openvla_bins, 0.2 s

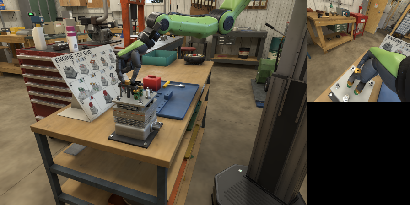R -90 -78 664, -1 100 8, -100 -1 4, 7, tips 13 31 123, 15 62 125, 7 45 63, -10 43 56. Base. Camera 1240, -1 -91 -42

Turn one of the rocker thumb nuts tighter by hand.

129 128 128 115 140 135 0 128 128 128 128 128 128 128 128 128 128 128 128 128 128 128
